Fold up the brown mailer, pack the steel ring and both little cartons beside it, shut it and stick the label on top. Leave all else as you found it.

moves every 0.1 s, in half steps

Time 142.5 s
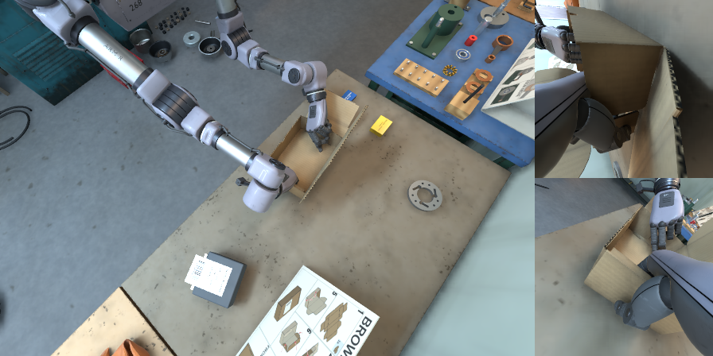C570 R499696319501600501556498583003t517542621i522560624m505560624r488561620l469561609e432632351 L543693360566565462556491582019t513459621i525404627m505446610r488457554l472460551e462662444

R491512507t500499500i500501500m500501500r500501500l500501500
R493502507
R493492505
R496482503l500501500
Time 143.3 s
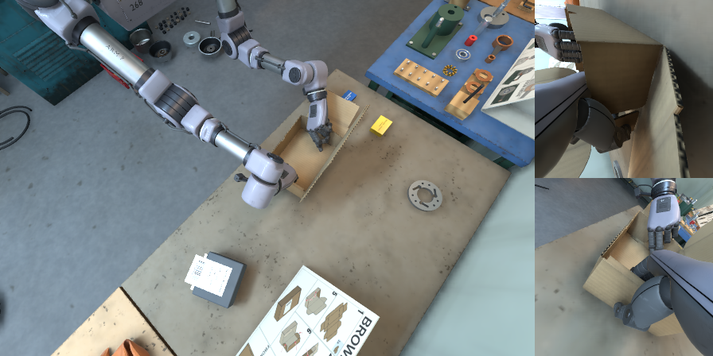C570 R498692320500600501556499583008t516539621i522562624m505562624r488562621l469562609e431634353 L544693361566565462556491582019t513458620i525403627m505445610r488457555l472460551e462662444

Ri500498499 Lt503488494
R498500500 Li501493498m500507493
Rt499498501i500499500m500501501r500500501l500499500
Rt500512496i499493498m500497499r500498501
Rt502525488i499486495m500493498
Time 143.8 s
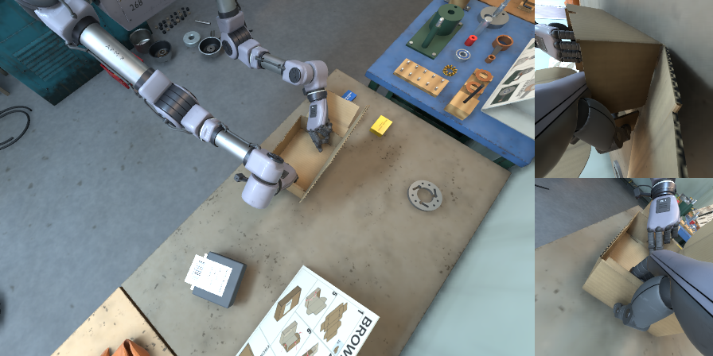C570 R498692320500600501556499583007t516540622i522562624m505562624r488562622l469561609e431634353 L544693361566565462556491583021t513458620i525400626m505445608r488457555l472460551e462662444

Rt504530484i499483493m500491496l500499500
Ri499483493r500494498
R498500500m500491497l500498500
R498500500498500500500i499482493
R498502498t504528484
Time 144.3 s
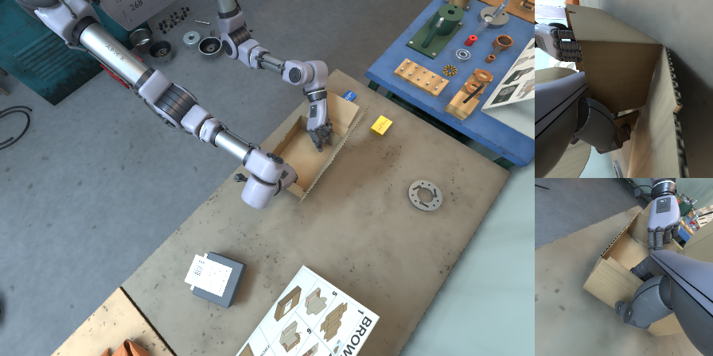C570 R498692320500600501556499583003t516542621i522560624m505561624r488560622l469561609e431634353 L544693361566565462556491582021t513458620i525400626m505445608r488457555l472460551e462662444

Rl500498500
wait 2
Rt505529484l500497499
hold
R496500497
Rl499498500
hold
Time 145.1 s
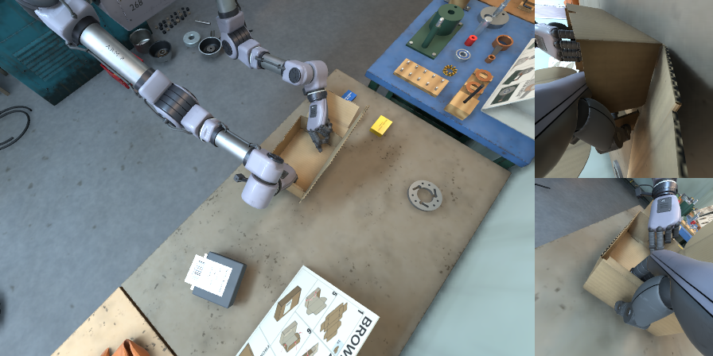C570 R498692319500600500556500583003t516542621i522560624m505561624r488560622l469560609e431634353 L544693361566565463556491583021t513458620i525400626m505445608r488457555l472460551e462662444

hold
R497504496l499497499
R496506497l499497499
R496508499l499497499
R496512499t506528484l499498500 Li500497499m500507494
